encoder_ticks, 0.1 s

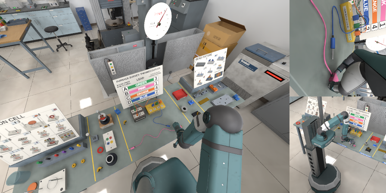R joints -53 56 131 -55 -49, 346 349 14, 57 -1 -82, 1 100 0, 11, tips 15 28 124, 15 62 125, 7 44 70. Torso joints 707. Base. Head 65 55. Camera -30 238 848, 24 52 -82, 91 -42 0
1450,2682,3537,1417,1493,11,15,28,124,15,62,125,7,44,70,707,0,0,2048,2788,2674

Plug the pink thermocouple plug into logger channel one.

1450,2680,3538,1418,1493,0,16,34,122,16,56,123,7,44,67,707,0,0,2048,2788,2674
